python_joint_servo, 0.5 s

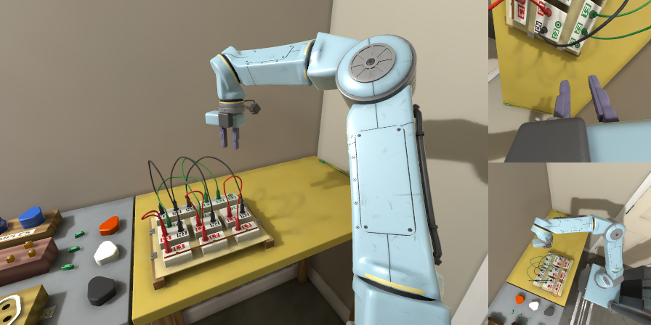R joints 42 34 71 81 -64 106 -134, 556 -1 218, -1 1 -100, 80 60 0, 27. Torso joints 349. Camera 0 198 426, 84 -35 -41, -39 -92 -4
arm.servo_j([0.739, 0.586, 1.237, 1.410, -1.123, 1.849, -2.333])
arm.gripper.move(0.027)
torso.move(0.349)

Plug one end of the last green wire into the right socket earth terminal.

arm.servo_j([1.038, 0.426, 1.246, 1.666, -1.089, 1.607, -2.053])
